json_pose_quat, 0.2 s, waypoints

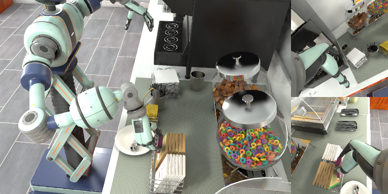R 567 -493 184, 50 35 -79, -4 -90 -43, 15, tips 15 25 124, 15 68 126, 6 43 71, -10 40 63. L 421 98 321, 1 0 -100, -100 0 -1, 96, tips 15 12 123, 21 -106 124, 4 -106 125, -13 -107 122. Camera 591 -1174 947, -8 77 -64, 99 11 0
{"right": {"position": [0.567, -0.493, 0.184], "rotation": [0.207, -0.943, 0.078, -0.250], "gripper": 0.015, "thumb": [0.015, 0.025, 0.124], "index": [0.015, 0.068, 0.126], "middle": [0.006, 0.043, 0.071], "ring": [-0.010, 0.040, 0.063]}, "left": {"position": [0.421, 0.098, 0.321], "rotation": [0.002, -0.707, 0.707, -0.002], "gripper": 0.096, "thumb": [0.015, 0.012, 0.123], "index": [0.021, -0.106, 0.124], "middle": [0.004, -0.106, 0.125], "ring": [-0.013, -0.107, 0.122]}}

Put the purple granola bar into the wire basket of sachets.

{"right": {"position": [0.563, -0.493, 0.151], "rotation": [0.206, -0.943, 0.078, -0.251], "gripper": 0.000, "thumb": [0.015, 0.029, 0.124], "index": [0.015, 0.064, 0.125], "ring": [-0.010, 0.040, 0.064]}, "left": {"position": [0.420, 0.098, 0.321]}}
